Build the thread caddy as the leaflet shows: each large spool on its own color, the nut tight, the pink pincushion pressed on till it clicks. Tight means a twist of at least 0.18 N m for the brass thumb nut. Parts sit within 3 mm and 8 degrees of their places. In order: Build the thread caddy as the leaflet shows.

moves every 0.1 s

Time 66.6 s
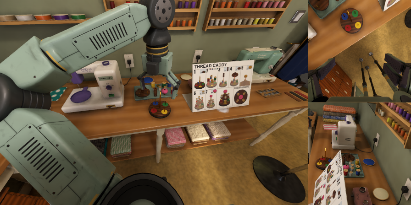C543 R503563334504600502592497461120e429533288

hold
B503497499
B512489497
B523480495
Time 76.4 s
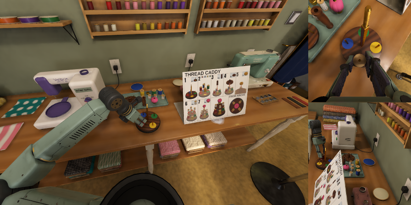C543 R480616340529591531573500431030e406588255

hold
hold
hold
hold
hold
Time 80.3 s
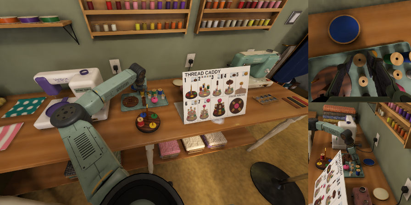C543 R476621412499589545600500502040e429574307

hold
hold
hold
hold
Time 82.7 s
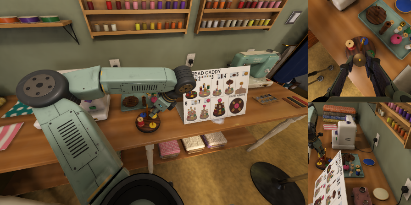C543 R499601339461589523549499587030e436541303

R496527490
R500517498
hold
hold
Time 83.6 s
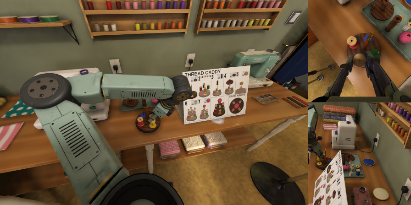C543 R498607339461589521548500588030e434544304

R500513500
R500518500
R500519500
R500515500
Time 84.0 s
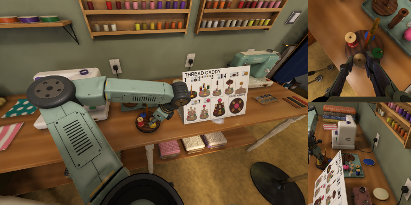C543 R498615339461589521548500588030e435547305

R500508500
hold
hold
R500501500500500500510
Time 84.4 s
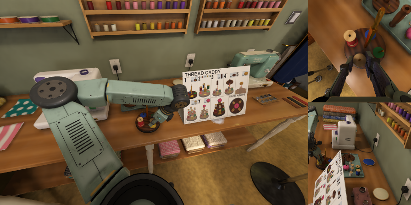C543 R498616339460589522548500588030e435548306

hold
hold
hold
hold
hold
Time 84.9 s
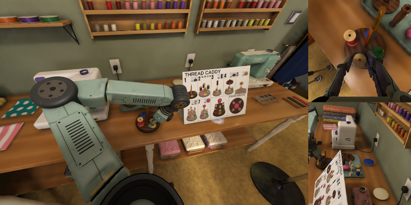C543 R498617339460589522548500588040e435548306

R500486500
R500472501
R503468505500503500500e500490495
R507474512499508500500
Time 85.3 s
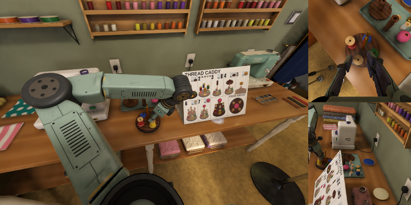C543 R499606340462589523551500586040e435544304

R516481527499518500500
R525485542500529500500
R526490553501538500500
R521494560501543500500
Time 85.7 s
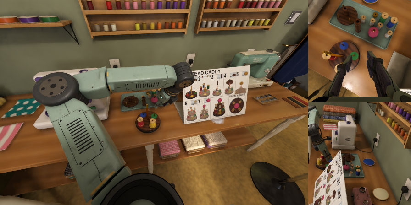C543 R508600359475590537583501555040e437545308

R513497563501545500500
R508498564501546500500
R503499563501546499500
R500500561502545499500
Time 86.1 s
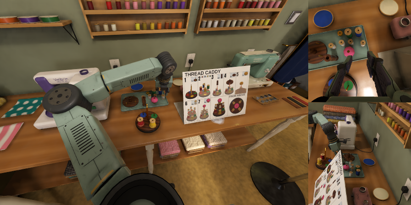C543 R511599386504590543600500491040e435556309

R498502559502544499500
R498504558502543499500
R497510551502538499500
R497515544501533499500
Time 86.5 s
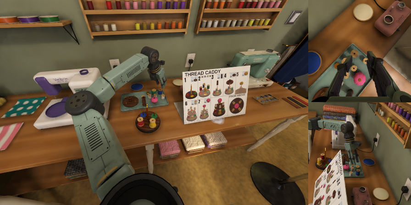C543 R510602409529590534577499436040e439567316

R498520529501522500500
R499524514502510500500
R500519504501503500500
R500508500
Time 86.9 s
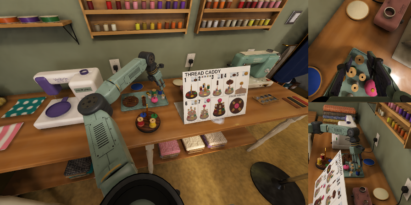C543 R509609415534589529566499425040e444573320

R500502500
hold
hold
hold
R500509500
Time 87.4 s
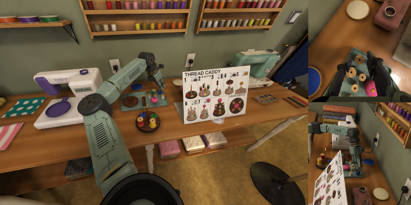C543 R509610415534589530566500425040e444573320

R501518500
R500522500
R500520500
R500516500
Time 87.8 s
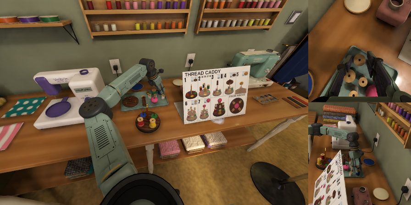C543 R509618415534589529566500425040e444578320

R500511500
hold
R500501500
R500500500501500500460
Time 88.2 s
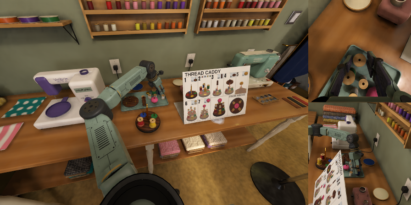C543 R509621415534589529566500425040e443579320

hold
R500500500500500500500
hold
hold
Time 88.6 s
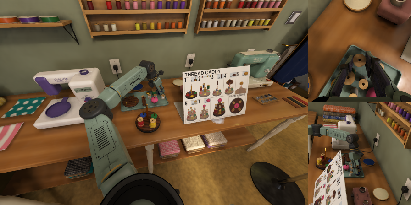C543 R509621415534589530566500425031e443579320

hold
hold
hold
R500485500
R500469499
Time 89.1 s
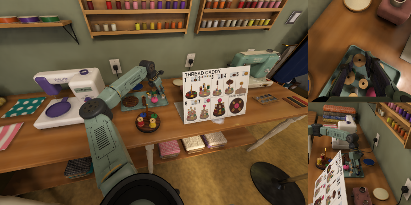C543 R510619415534589530566500425030e443578319

R499464497
R496467492500501500500
R488472478500503500500
R481477462499505500500e471496476
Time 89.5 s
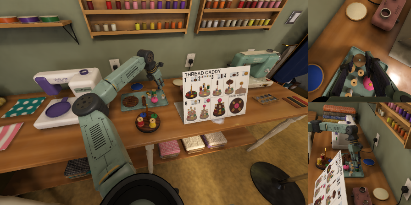C543 R507604410534589530565501424030e440571317

R475482451499507500500e464502468
R472488445499508500500e463506464
R470492442499508500500e463507459
R471495441499508499500
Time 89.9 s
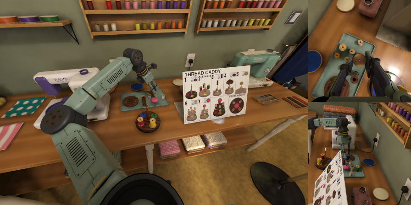C543 R497598391536589527558501419030e424572301

R471497441499509499500
R471501442498508500500
R475507451498507500500
R481514463499506500500
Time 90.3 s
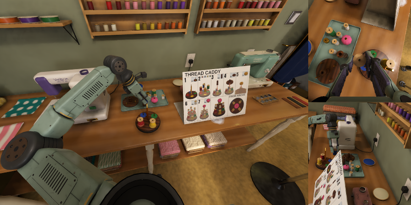C543 R484598364540589522548501412030e412578281

R489521478
R496524491
R500516498499501500500
R500506500
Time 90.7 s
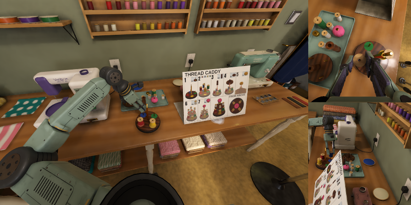C543 R481607357541589520545500410030e410584274

hold
hold
R500502500
R500503499
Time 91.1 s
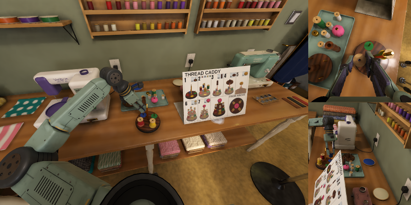C543 R481607358540589520544500410030e410584275

R500505499
R500508500
R500514500
R500519500
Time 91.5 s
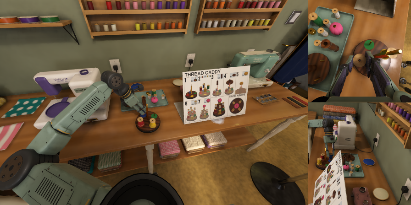C543 R481612357541589520544500410030e410587274

R500517500
R500512500
R500506500
hold
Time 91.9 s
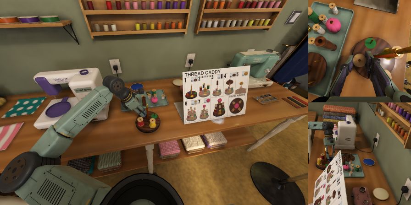C543 R481616357541589520544500410030e410590273

hold
R500500500500500500510
hold
hold
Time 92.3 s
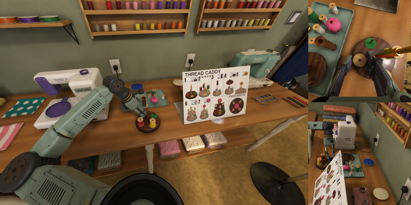C543 R481616357541589520544500410040e410590273

R500500500
hold
hold
R500487500
R500474501
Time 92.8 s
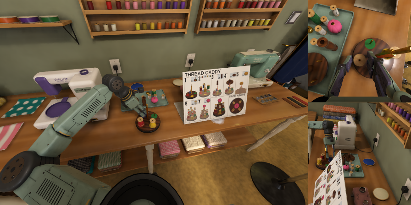C543 R481613357541589520544500410041e410589273

R501470503500498500500
R503474508500494500500
R508480523500486500500
R512484539500478500500
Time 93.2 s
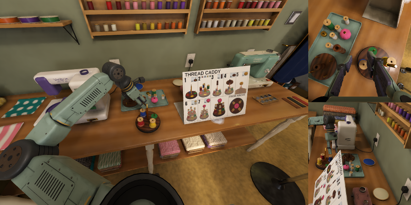C543 R484602365537589526557500418041e411580278

R516490549500472500500
R518494555500468500500e522476541
R518497557500466500500e526478542
R517499556501467500500
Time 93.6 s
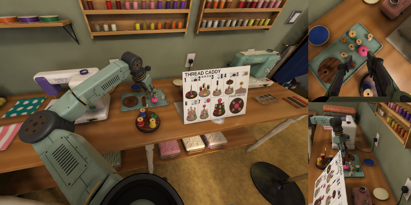C543 R491600388521590538588499453041e420569295

R517502556501467501500
R517505554501468501500
R515510546501472500500
R510516534502479500500
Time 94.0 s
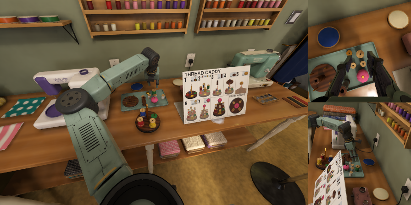C543 R497602408504590543600499491041e437562313

R505520520502488501500
R502522507501495501500
R500515501
hold
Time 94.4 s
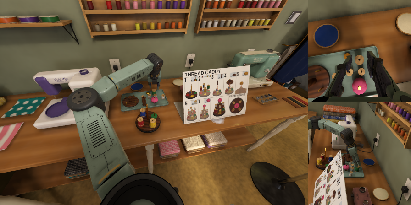C543 R499609413499589545600500503041e441564317

hold
hold
hold
R499510500
R499519500
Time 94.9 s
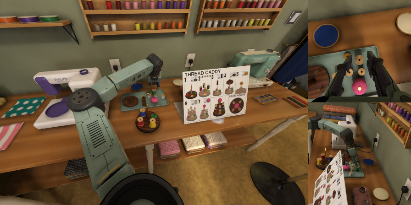C543 R498611413499589545600500503041e441565317

R499522501
R500520500
R500515500
R500511500
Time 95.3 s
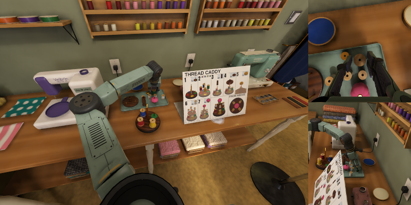C543 R498619413499589545600500502041e440569317

R500506500
hold
hold
R500499500500500500460
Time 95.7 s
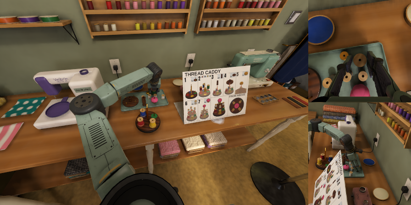C543 R498621413499589545600500503041e440570317

hold
hold
hold
hold
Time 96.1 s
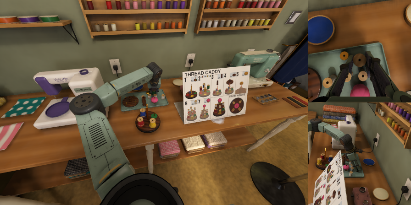C543 R498621413499589545600500503030e440570317

hold
hold
hold
R500487500
R500474499
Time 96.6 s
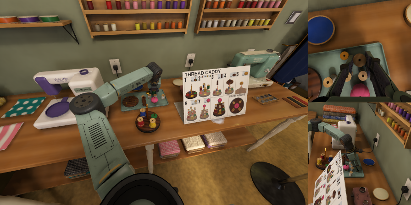C543 R498621413499589545600500503030e440569317

R500469495500499500500
R500473489500496500500
R501476474500492500500
R501479458499487500500
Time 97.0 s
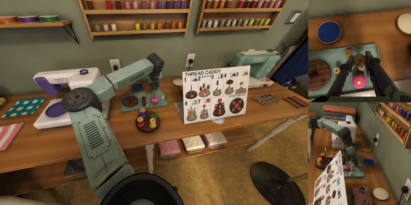C543 R499607407496589545600500509030e439562314

R500482448499484500500e486484484
R500486443499483500500e487485484
R501490441499482500500e490486486
R501492441498482500500
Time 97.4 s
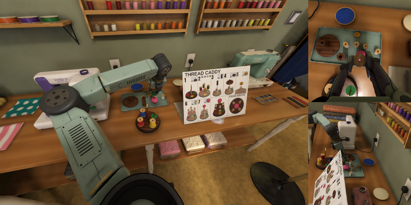C543 R499601387487589544596499530030e433555307

R501494441498482500500
R500497443499482500500
R501505453499485500500
R500513465499489500500
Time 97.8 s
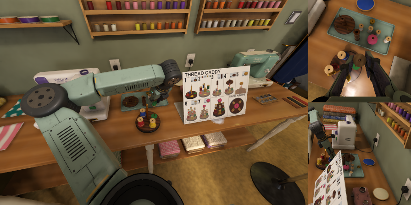C543 R499599360476589539584499555030e430550303

R500520481498494500500
R500522493
R501514499
R501505500500500500500
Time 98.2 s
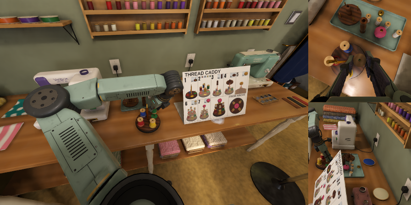C543 R499607355473589536581500559030e430552303

hold
hold
R499502500
R499504500
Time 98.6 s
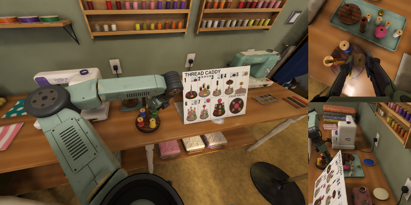C543 R499608355473589536581500559030e430552303

R500506500
R501509500
R500514500
R500518500
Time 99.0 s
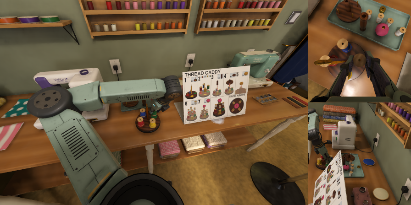C543 R499612355473589536580500559030e430554304

R500516500
R500510500
R500505500
hold
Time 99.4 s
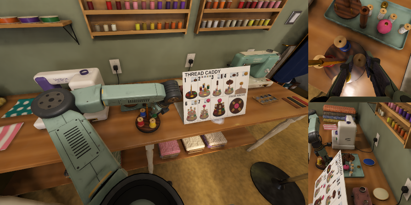C543 R499617355473589536581500559030e430556305

hold
R500500500500500500510
hold
hold
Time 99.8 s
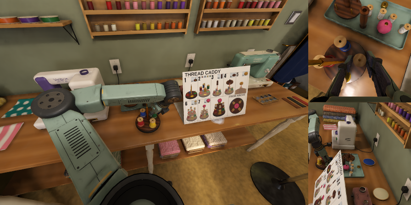C543 R499617355473589536581500559040e430556305

hold
hold
hold
R500486500
R499472501
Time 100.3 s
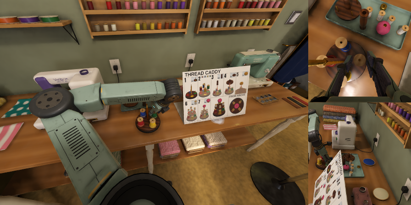C543 R500612355473589536581500559040e430555304

R497468505500502500500
R494474512499504500497
R487484528499510500500
R479492542499516499495
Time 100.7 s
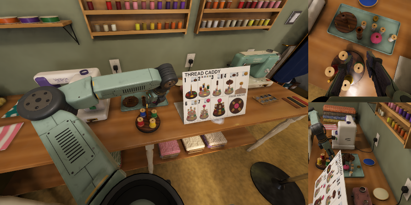C543 R495603364478590538587500550036e428552301

R471499549499520499500
R469503549499522499500
R473504540500518500500
R480504528500513500500
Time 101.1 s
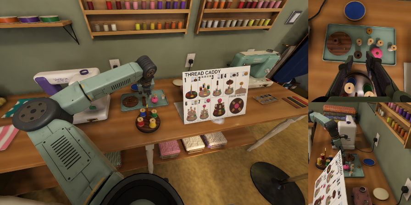C543 R483604382490591540597500524035e424559297

R490502515501507500500
R497501505501502500500
hold
hold
R500512499e498510500
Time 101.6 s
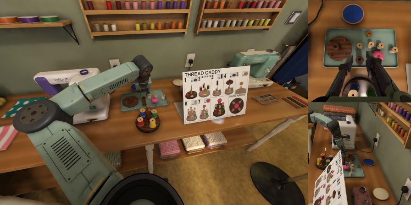C543 R481604385492591541598500520035e423560297

R501523500
R501527500
R500523500
R500518499
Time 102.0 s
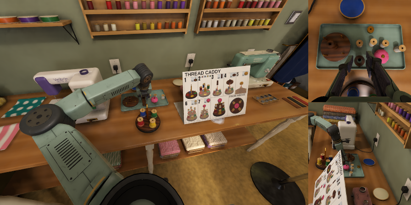C543 R482614385491591541598500520035e422566297

R500513500
R500507500
hold
hold
R500500500500500500465
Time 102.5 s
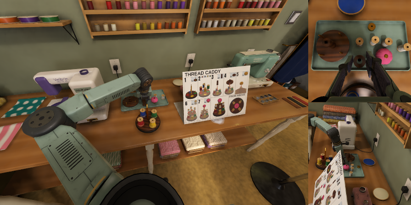C543 R482618385492591541598500520035e422568297

hold
hold
hold
hold
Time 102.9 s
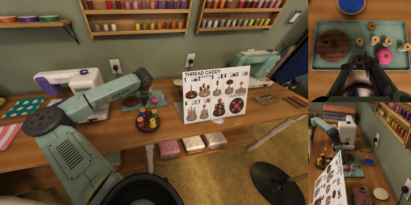C543 R482618385491591541598500520027e422568297

hold
hold
hold
R500485500
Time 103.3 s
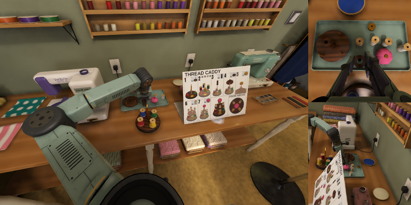C543 R482618385491591541598500520026e422568297

R500470499
R500461496500499500500
R502461492500497500500
R504458480500493500500
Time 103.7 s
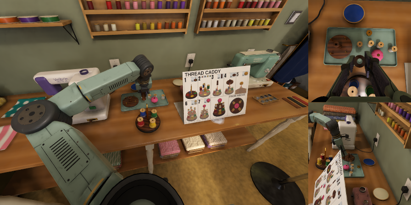C543 R482600382490591541597500523026e423560296

R507454467500489500500
R509455458499486500500
R510458455499485500500
R510461454499484500500
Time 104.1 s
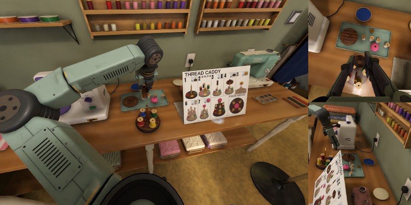C543 R486583366484591539592499540026e424547291

R510465454499484500500
R508479462499486500500e506479493
R506494471499489500500e504488496
R504509483499494500500e501497499
